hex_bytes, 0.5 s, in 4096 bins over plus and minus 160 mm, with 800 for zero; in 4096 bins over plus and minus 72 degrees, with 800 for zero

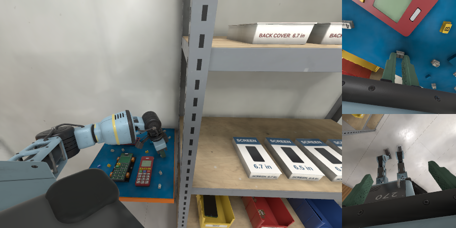R 224 189 -37, 0 100 -1, 78 0 -63, 110. L -41 527 481, 19 98 8, -36 -1 93, 13. Base. Head 39 32. Camera 546, 0 52 85, 100 0 0

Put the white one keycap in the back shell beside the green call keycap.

800800800800800800000A3D7BF59C8A27F9B06E8D800800800800800
